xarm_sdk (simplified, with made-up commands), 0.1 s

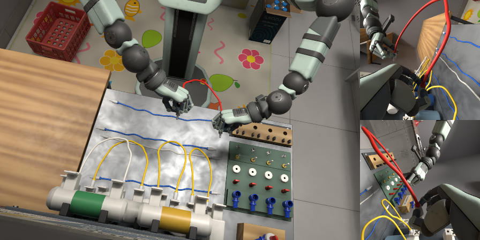R 574 49 274, 44 24 -86, -1 96 26, 2, tips 15 28 89, 15 49 91, 5 37 53, -9 36 47. L 573 188 197, 44 -23 -87, 0 97 -26, 2, tips 15 -28 90, 16 -48 92, 6 -38 52, -8 -37 46. Base. Camera 897 36 956, -41 3 -91, -16 98 10
right.set_servo_cartesian([574.2, 49.1, 274.1, 163.0, 25.4, 172.9])
right.set_gripper_position(25)
right.move_thumb(15.0, 28.2, 89.5)
right.move_index(15.4, 48.7, 91.0)
right.move_middle(5.2, 37.5, 52.8)
right.move_ring(-8.6, 36.3, 46.6)
left.set_servo_cartesian([573.3, 187.9, 197.1, -163.5, 25.1, -172.7])
left.set_gripper_position(24)
left.move_thumb(15.0, -28.0, 90.5)
left.move_index(16.0, -48.1, 91.7)
left.move_middle(5.7, -37.7, 52.5)
left.move_ring(-8.4, -36.6, 46.2)
base.move(0.0, 0.0, 0.0)

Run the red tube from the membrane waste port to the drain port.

right.set_servo_cartesian([574.3, 48.5, 274.4, 163.0, 25.4, 172.9])
right.set_gripper_position(0)
right.move_thumb(15.8, 34.0, 86.6)
right.move_index(16.3, 43.6, 88.2)
right.move_middle(5.2, 37.5, 52.7)
right.move_ring(-8.6, 36.3, 46.5)
left.set_servo_cartesian([574.6, 187.7, 196.3, -163.5, 25.1, -172.7])
left.set_gripper_position(0)
left.move_thumb(16.4, -35.6, 87.1)
left.move_index(16.9, -41.0, 87.8)
left.move_middle(5.7, -37.7, 52.4)
left.move_ring(-8.4, -36.6, 46.1)
base.move(-0.1, 0.0, 0.0)
